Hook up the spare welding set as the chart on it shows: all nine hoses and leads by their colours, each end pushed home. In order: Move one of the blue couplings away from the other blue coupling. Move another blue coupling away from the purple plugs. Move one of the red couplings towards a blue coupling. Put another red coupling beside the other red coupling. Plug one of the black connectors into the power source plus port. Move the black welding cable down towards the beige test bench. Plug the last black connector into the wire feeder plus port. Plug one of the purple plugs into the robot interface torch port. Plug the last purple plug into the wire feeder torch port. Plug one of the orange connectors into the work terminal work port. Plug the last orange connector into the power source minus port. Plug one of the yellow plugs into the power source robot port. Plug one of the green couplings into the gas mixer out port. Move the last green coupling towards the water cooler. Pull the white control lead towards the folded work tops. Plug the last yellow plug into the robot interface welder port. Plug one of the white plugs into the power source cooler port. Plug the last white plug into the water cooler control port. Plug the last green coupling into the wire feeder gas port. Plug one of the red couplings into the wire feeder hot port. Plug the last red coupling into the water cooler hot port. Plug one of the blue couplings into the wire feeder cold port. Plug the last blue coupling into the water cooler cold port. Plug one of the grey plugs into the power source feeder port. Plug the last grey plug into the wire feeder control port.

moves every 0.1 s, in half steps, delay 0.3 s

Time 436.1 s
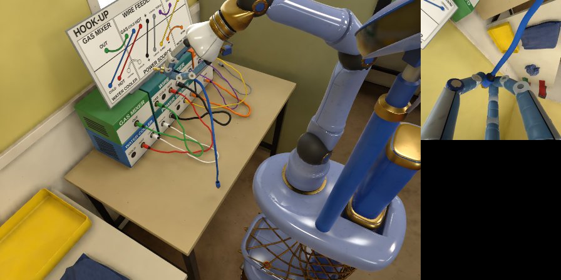C550 R476610398424564495506500400009t500481649i506507646m496508646e593611414

Ri466471458
B502500500
B508499500
B517499500
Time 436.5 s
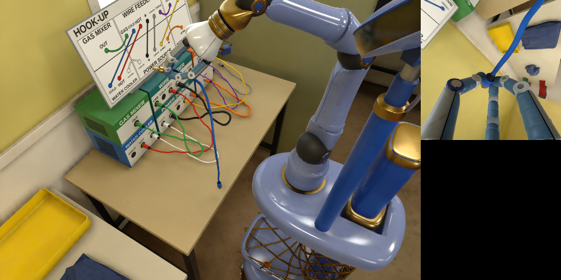C550 R476610399424564495506500400009t500481649i506507646m496508646e593611414

B523499500
B522498500
B514499500
hold
